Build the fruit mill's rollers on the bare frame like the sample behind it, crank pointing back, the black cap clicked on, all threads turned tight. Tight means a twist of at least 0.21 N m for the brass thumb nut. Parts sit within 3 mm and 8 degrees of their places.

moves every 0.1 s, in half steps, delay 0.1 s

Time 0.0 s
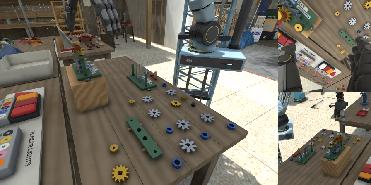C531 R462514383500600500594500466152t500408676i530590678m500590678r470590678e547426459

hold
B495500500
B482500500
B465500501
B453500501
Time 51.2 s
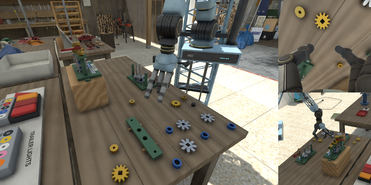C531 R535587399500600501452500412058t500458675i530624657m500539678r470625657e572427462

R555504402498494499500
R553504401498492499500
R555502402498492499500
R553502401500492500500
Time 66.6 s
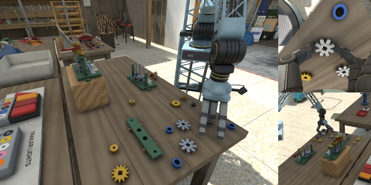C531 R578603369500600500471500404047t500464676i530625657m500534678r470621660e585439434

Rt500506498i500498502m500492498r500502498
Rt500511497i500494505m500483496r500499501
Rt500516495i500493506m500477493r500495504
Rt500515496i500492506m500479494r500493506
R500494500t500516496i500492506m500479494r500492506
R500472500t500515496i500492506r500493505e499484522
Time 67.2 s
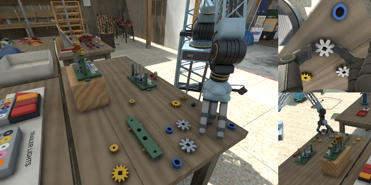C531 R578604369500600500471500404043t500465675i530618663m500532677r470616664e585439434

R488450512i500492505r500496503e496470542
R471436535i500492505e494458561
R455440556500502500500i500492505e490456570
R441452572i500492505r500500499
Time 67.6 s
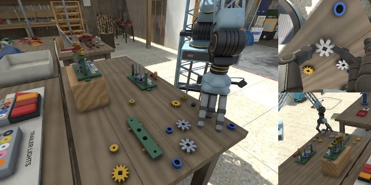C531 R575595372500600500471500404043t500466675i530607670m500532677r470608670e585434442

R435464580500502500500
R433468581500502500500r500499500
R434468582502504501500r500493504
R434468582
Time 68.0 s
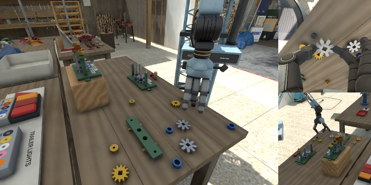C531 R562587388500600499469499405043t500466675i530600675m500532677r470607670e582426457

R435468580503502499500r500493504
R433468580501502498500
R433468580500504500500
R434468582r500498501
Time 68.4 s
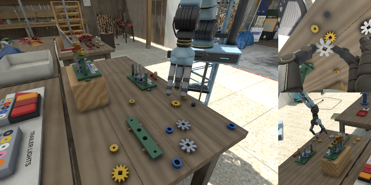C531 R548580404500600499468499405043t500466675i530600675m500532677r470600674e581421470

R434468582502502501500
R435468580502502501500
R433468580
R435468580502504501500
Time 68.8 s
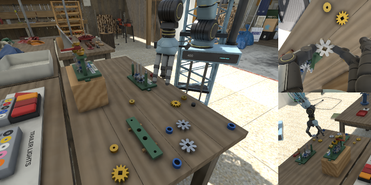C531 R535574421500600499466499406043t500466675i530600675m500532677r470598675e582417482

R433468580
R434468582
R434468582502502501500
R434468582
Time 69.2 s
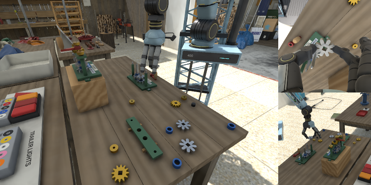C531 R521567438500600499464499407043t500466675i530600675m500532677r470598675e584415490

R433468580502504501500
R433470580
R438486575500502500500
R445516569
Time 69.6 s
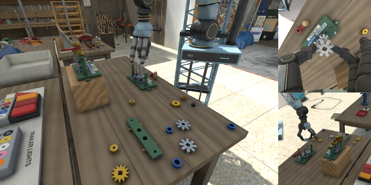C531 R507560455500600499462499407043t500466675i530600675m500532677r470598675e584415495

R457538551502502501500
R477546527
R494536508
R501520503
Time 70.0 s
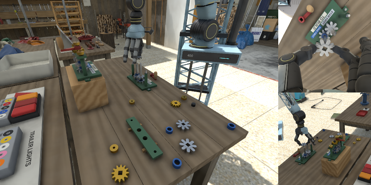C531 R498566465500600499461500408043t500466675i530600675m500532677r470598675e576417495

hold
hold
hold
R500512500
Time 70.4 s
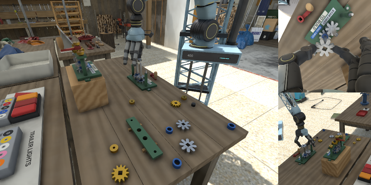C531 R498569466500600500461500408043t500466675i530600675m500532677r470598675e575417494

R501524498
R501534498
R500534500
R500542500
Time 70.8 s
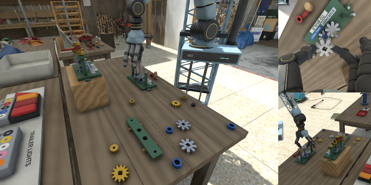C531 R498573466500600500461500408043t500466675i530600675m500532677r470598675e572418493

R500550500
R500556500
R501552503
R502542501
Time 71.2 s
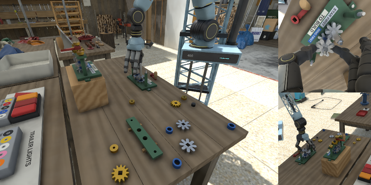C531 R498583465500600500461500408042t500466675i530600675m500532677r470598675e564422489

R500530500
R500516500
hold
hold
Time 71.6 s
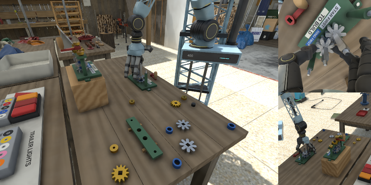C531 R498590465500600500461500408042t500466675i530600675m500532677r470598675e559424487

hold
Rt500507498m500489497
R500500500t500501500m500499500
Rt500499500m500501500
R500496500
R500476500t500499500m500501500
R502452501t500499500
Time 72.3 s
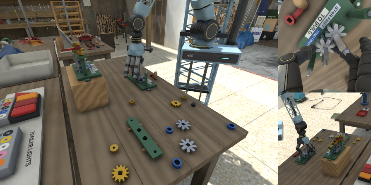C531 R498589466500600500461500408046t500465675i530600675m500534678r470598675e559424487

R503422497t500495500i500503498m500504500r500503498
R505404489500498500500t500494500i500514491m500505500r500515491
R508402468500496500500i500515490r500516490
R515416443501494498500i500516489r500516489
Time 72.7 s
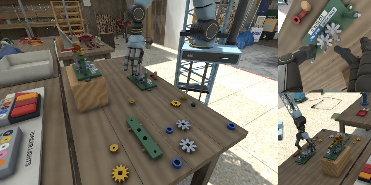C531 R499575465499600500462500408052t500462675i530604672m500537678r470603673e571419492

R524448418501492498500i500513490r500513490
R527480400501490498500i500509493r500510492
R531508393501488498500i500505495r500507495
R531522393500488500500i500503497
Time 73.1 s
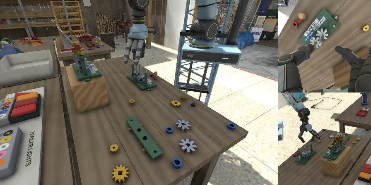C531 R503563450500600500467500406057t500459675i530622660m500539678r470621660e579417491

R532528396498488499500
R532528396498488499500e472518459
R530526395498488499500
R532528396499490502500
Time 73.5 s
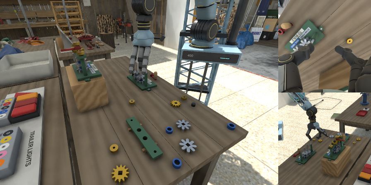C531 R509568428500600501475501403057t500459675i530624657m500539678r470624657e574420482

R532526394497490501500
R532528394498488499500
R529526397498488499500
R532528396500488500500
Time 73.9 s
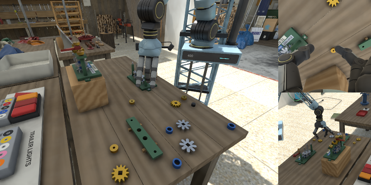C531 R516574406500600500483500401057t500459675i530624657m500539678r470624657e569425471

R532528396499488502500
R532528396497488501500
R530526395497490501500
R532526396498490499500
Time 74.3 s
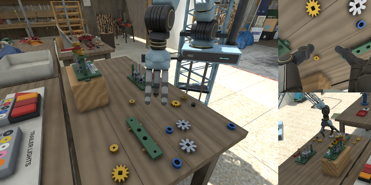C531 R523580385500600501491501400057t500459675i530624657m500539678r470624657e566432457

R532528396498488499500
R531528398497488501500
R528534403497490501500
R525544415499490502500
